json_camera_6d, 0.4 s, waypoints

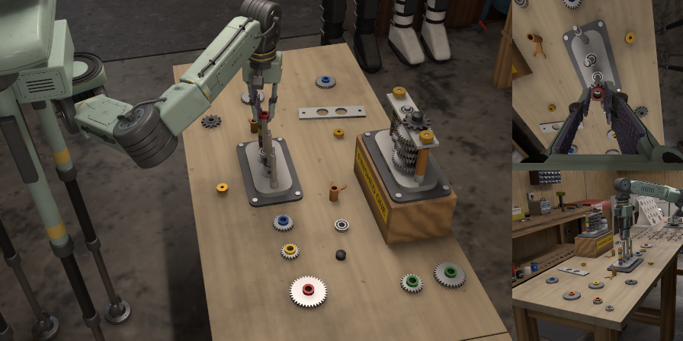R 19 -144 1454, 4 73 68, -99 -7 14, 22. Base. Camera 1054, -4 -74 -68
{"arm": {"position": [0.019, -0.144, 1.454], "rotation": [-0.148, 0.675, -0.723, -0.988, -0.071, 0.136], "gripper": 0.022}, "base": [0.000, 0.000, 0.000]}

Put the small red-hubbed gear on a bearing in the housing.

{"arm": {"position": [0.022, -0.099, 1.495], "rotation": [-0.149, 0.675, -0.722, -0.988, -0.072, 0.137], "gripper": 0.012}, "base": [0.000, 0.000, 0.000]}
